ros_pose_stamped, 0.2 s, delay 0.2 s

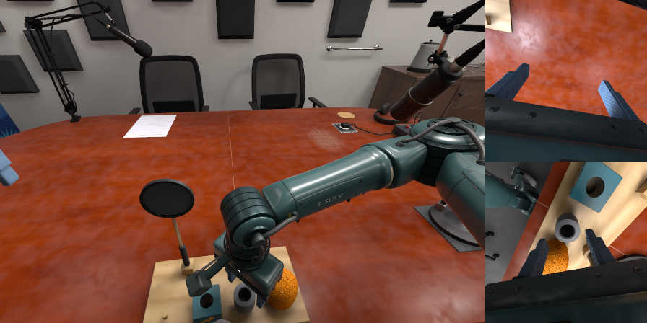R 298 -32 97, 1 -1 -100, 70 71 0, 59. L 402 399 314, 0 0 -100, 0 100 0, 110. Base. Camera 117 -8 524, 81 -7 -58, -9 -100 0
right_pose: {position: {x: 0.2981, y: -0.0321, z: 0.0969}, orientation: {x: 0.380, y: 0.925, z: -0.003, w: 0.005}}
right_gripper: {position: 0.0593}
left_pose: {position: {x: 0.4015, y: 0.3988, z: 0.3137}, orientation: {x: 0.000, y: 1.000, z: 0.001, w: 0.000}}
left_gripper: {position: 0.1100}
base: {forward: 0.0000, left: 0.0000, turn_left: 0.000}

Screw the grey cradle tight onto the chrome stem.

right_pose: {position: {x: 0.2982, y: -0.0313, z: 0.0865}, orientation: {x: 0.379, y: 0.925, z: -0.003, w: 0.004}}
left_pose: {position: {x: 0.4014, y: 0.3989, z: 0.3136}, orientation: {x: 0.000, y: 1.000, z: 0.001, w: 0.000}}
base: {forward: -0.0002, left: 0.0000, turn_left: 0.000}
